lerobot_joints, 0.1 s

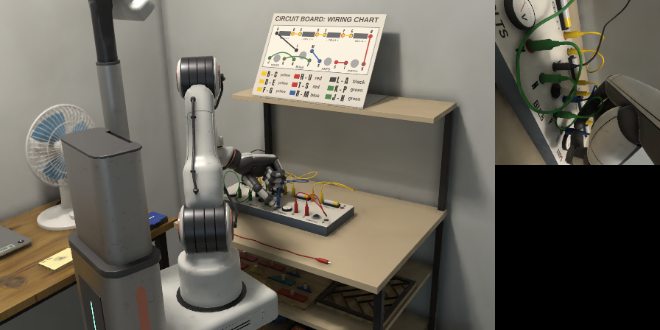R joints -54 21 116 -91 69 51, 513 266 813, 22 -67 -70, 95 31 0, 0, tips 23 52 155, 26 78 158, 9 64 89, -14 61 80, -31 59 72. Torso joints 380. Camera -537 -967 1519, 56 75 -34, 79 -61 -5
{"j1.pos": -54.5, "j2.pos": 20.7, "j3.pos": 116.5, "j4.pos": -90.8, "j5.pos": 69.5, "j6.pos": 50.7, "grip.pos": 0, "thumb_x.pos": 23.3, "thumb_y.pos": 52.1, "thumb_z.pos": 155.1, "index_x.pos": 26.0, "index_y.pos": 77.7, "index_z.pos": 157.6, "middle_x.pos": 9.4, "middle_y.pos": 63.8, "middle_z.pos": 89.1, "ring_x.pos": -14.3, "ring_y.pos": 61.2, "ring_z.pos": 79.7, "little_x.pos": -31.1, "little_y.pos": 59.3, "little_z.pos": 72.4, "t1.pos": 379.9}

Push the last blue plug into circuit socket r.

{"j1.pos": -54.5, "j2.pos": 20.8, "j3.pos": 116.5, "j4.pos": -90.8, "j5.pos": 69.4, "j6.pos": 50.8, "grip.pos": 0, "thumb_x.pos": 25.6, "thumb_y.pos": 62.1, "thumb_z.pos": 150.1, "index_x.pos": 28.1, "index_y.pos": 67.7, "index_z.pos": 151.6, "middle_x.pos": 9.4, "middle_y.pos": 63.8, "middle_z.pos": 89.0, "ring_x.pos": -14.9, "ring_y.pos": 61.0, "ring_z.pos": 79.9, "little_x.pos": -30.4, "little_y.pos": 59.3, "little_z.pos": 72.4, "t1.pos": 379.8}
